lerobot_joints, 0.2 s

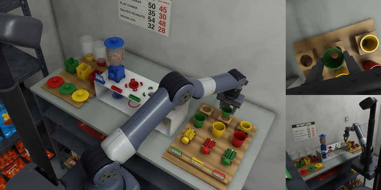R joints 21 62 41 5 66 -23, 692 -230 107, 20 0 -98, 0 -100 0, 49. Torso joints 541. Base. Camera -276 -411 1053, 59 41 -69, 58 -82 1
{"j1.pos": 21.3, "j2.pos": 62.3, "j3.pos": 40.8, "j4.pos": 4.6, "j5.pos": 66.0, "j6.pos": -22.9, "grip.pos": 44, "t1.pos": 541.1, "forward.pos": 0.0, "left.pos": 0.0, "turn_left.pos": 0.0}

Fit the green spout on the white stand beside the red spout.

{"j1.pos": 19.5, "j2.pos": 56.6, "j3.pos": 46.2, "j4.pos": 4.2, "j5.pos": 66.3, "j6.pos": -20.9, "grip.pos": 40, "t1.pos": 541.1, "forward.pos": 0.1, "left.pos": -0.1, "turn_left.pos": 0.0}
